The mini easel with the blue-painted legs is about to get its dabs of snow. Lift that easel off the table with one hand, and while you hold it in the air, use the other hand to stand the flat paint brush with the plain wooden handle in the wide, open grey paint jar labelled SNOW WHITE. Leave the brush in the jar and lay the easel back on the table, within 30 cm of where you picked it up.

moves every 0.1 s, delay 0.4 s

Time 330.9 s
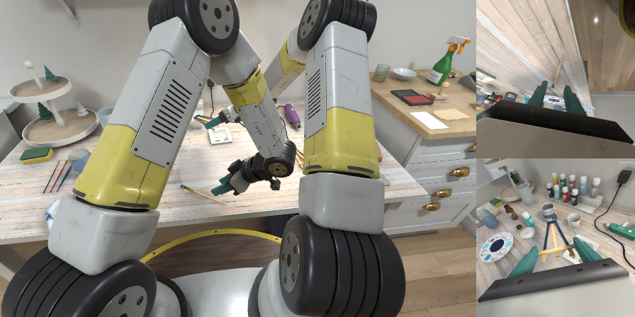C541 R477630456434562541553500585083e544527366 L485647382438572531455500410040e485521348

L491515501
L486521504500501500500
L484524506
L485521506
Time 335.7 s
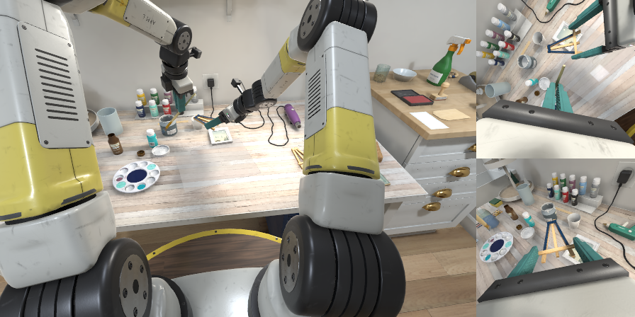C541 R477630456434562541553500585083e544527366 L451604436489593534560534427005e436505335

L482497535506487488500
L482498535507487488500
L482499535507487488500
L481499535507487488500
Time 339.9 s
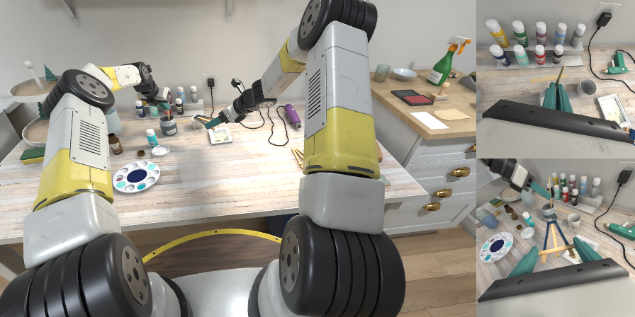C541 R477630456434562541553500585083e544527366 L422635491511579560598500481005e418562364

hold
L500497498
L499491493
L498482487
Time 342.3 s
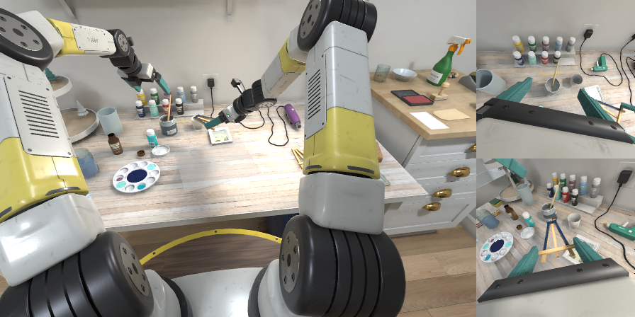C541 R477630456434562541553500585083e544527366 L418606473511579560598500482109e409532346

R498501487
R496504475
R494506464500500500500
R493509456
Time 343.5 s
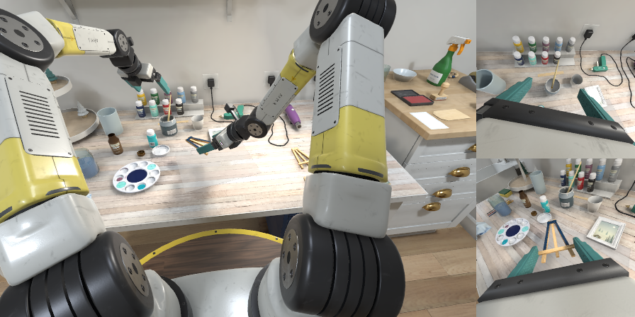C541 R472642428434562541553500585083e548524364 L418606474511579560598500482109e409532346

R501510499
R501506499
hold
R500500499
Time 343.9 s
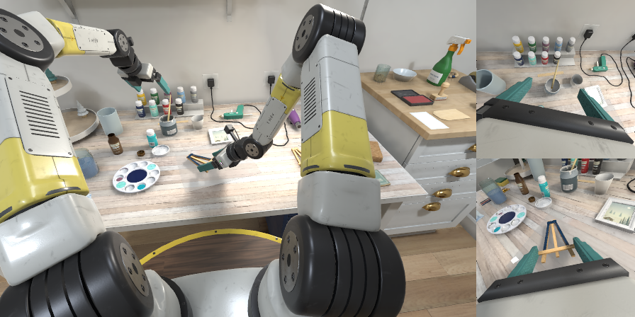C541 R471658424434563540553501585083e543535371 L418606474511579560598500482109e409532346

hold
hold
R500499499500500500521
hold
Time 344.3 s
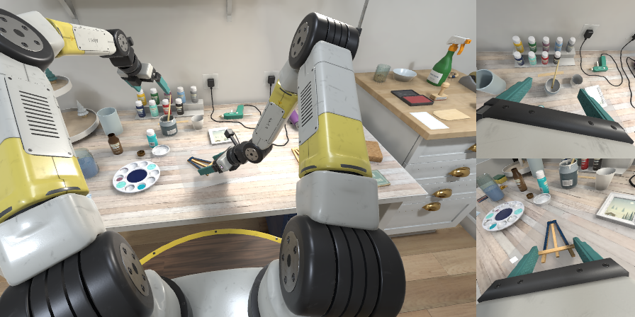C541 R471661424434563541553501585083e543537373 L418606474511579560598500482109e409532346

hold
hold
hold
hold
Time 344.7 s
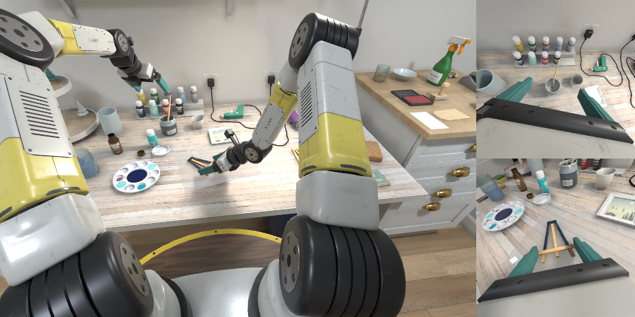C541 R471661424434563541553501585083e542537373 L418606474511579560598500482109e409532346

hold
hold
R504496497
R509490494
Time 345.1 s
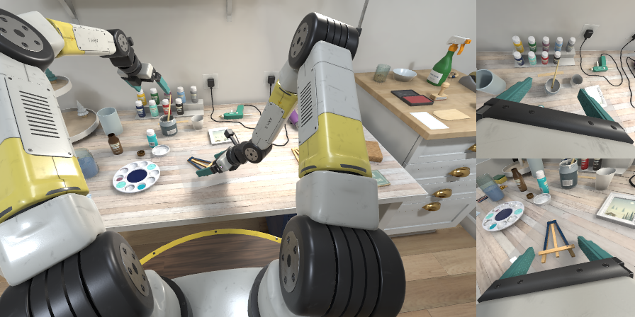C541 R471661424434563541553501585104e542537373 L418606474511579560598500482109e409532346

R515482490501500500506
R521475487
R524471484
R525469483
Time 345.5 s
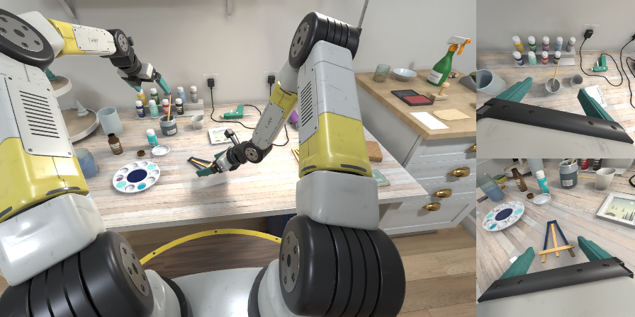C541 R472660424434563541553501585104e543537372 L418606474511579560598500482109e409532346

R524471484e523477477
R521474486
R517480489
R511486492
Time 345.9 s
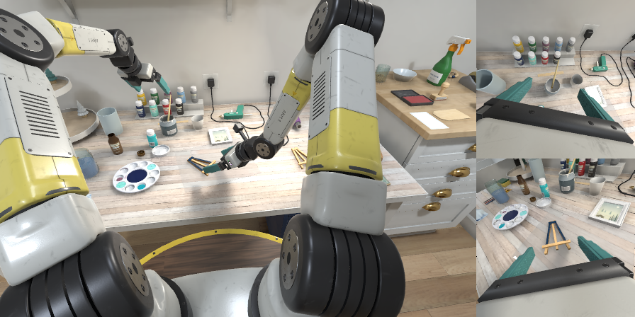C541 R480650419434563542553500585104e549527365 L418606474511579560598500482109e409532346

R506492495
R502496498
hold
hold
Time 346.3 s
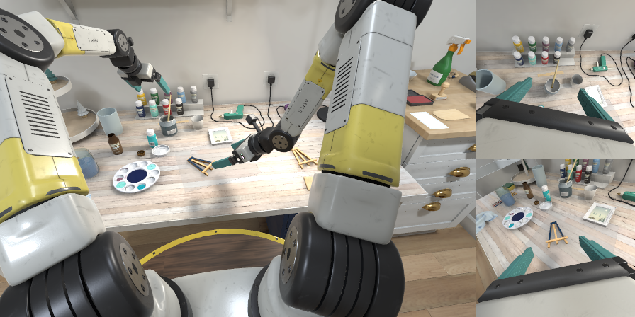C541 R489639413434563541553500585110e557516355 L418606474511579560598500482109e409532346

hold
hold
hold
hold
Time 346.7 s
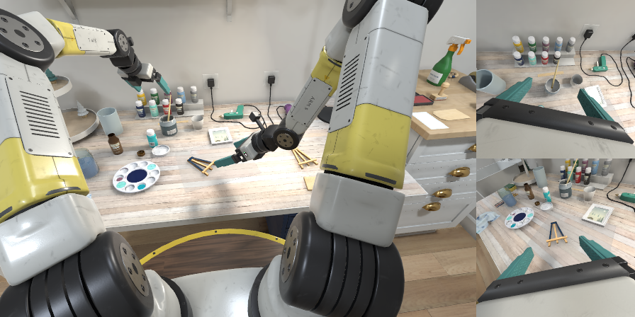C541 R491637412434563541553500585110e558515353 L418606474511579560598500482109e409532346

hold
hold
hold
hold
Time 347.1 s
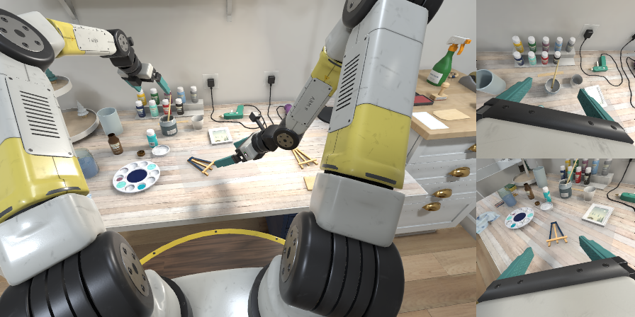C541 R491637412434563541553500585110e558515353 L418606474511579560598500482109e409532346

hold
hold
hold
hold
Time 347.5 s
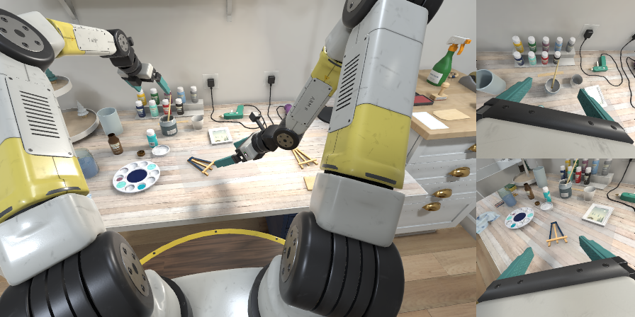C541 R491637412434563541553500585110e558515353 L418606474511579560598500482109e409532346

hold
hold
hold
hold
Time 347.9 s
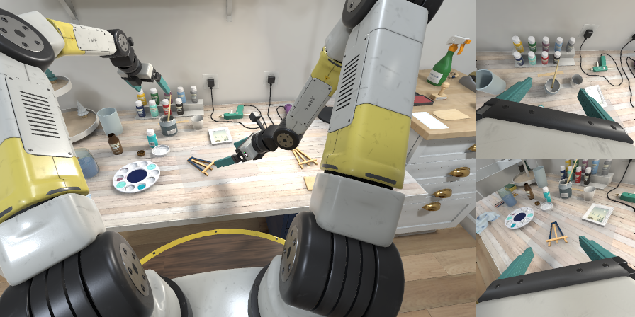C541 R491637412434563541553500585110e558515353 L418606474511579560598500482109e409532346

done
